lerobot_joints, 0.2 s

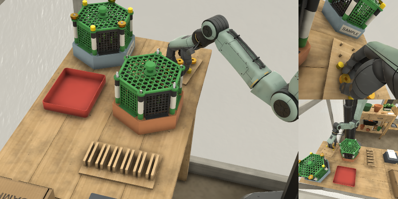R joints 85 11 101 2 -75 -3, 156 -561 29, 0 0 -100, 14 -99 0, 20, tips 20 35 148, 30 76 150, 8 73 150, -13 48 74. Torso joints 645. Camera 1018 432 1038, -44 -60 -67, -82 57 3
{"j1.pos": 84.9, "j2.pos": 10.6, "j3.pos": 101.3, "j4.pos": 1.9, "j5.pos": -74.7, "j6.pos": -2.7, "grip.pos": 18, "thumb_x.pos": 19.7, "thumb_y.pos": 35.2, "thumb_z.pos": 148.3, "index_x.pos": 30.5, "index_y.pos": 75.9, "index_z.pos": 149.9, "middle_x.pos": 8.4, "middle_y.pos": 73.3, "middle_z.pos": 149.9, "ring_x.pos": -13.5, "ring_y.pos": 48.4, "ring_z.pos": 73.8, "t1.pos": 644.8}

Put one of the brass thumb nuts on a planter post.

{"j1.pos": 84.9, "j2.pos": 10.6, "j3.pos": 101.3, "j4.pos": 1.9, "j5.pos": -74.7, "j6.pos": -2.7, "grip.pos": 5, "thumb_x.pos": 20.8, "thumb_y.pos": 47.2, "thumb_z.pos": 145.3, "index_x.pos": 29.4, "index_y.pos": 69.6, "index_z.pos": 147.9, "middle_x.pos": 8.2, "middle_y.pos": 67.0, "middle_z.pos": 147.7, "ring_x.pos": -13.5, "ring_y.pos": 49.4, "ring_z.pos": 70.8, "t1.pos": 644.8}
